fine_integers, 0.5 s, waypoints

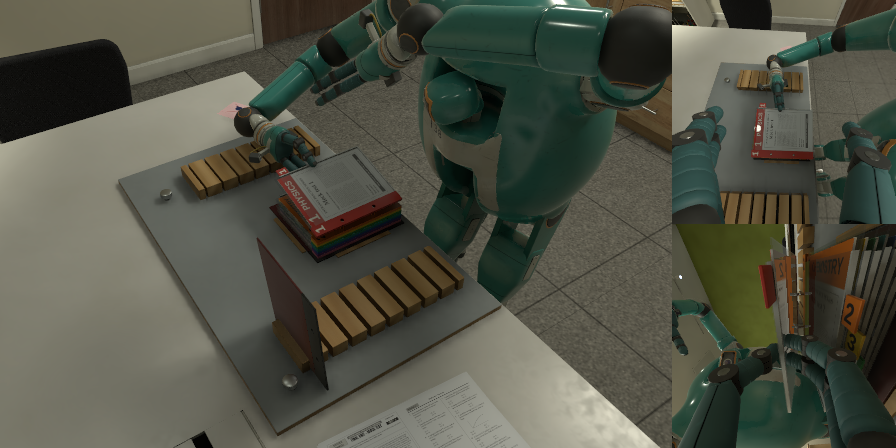R 313 -251 112, -4 100 -1, -5 -1 -100, 1, tips 0 -10 145, 12 8 145, -12 8 146. L 321 -101 386, -9 -71 -70, -99 13 0, 126, tips 0 75 145, 12 -74 147, -12 -74 147. Base. Camera 983 644 947, -47 -57 -67, -77 64 0
31308,-25103,11243,-15808,70,712,64,0,-996,14471,1152,764,14528,-1152,793,14553,32123,-10132,38649,16254,-18473,6844,12610,0,7514,14545,1152,-7406,14655,-1152,-7406,14654,0,0,0

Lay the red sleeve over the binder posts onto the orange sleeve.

31320,-25079,10279,-15811,76,720,0,0,1704,12771,1151,-1145,13620,-1152,-1169,13594,32114,-10129,38658,16252,-18474,6847,12610,0,7515,14544,1152,-7408,14653,-1151,-7408,14653,-16,3,0
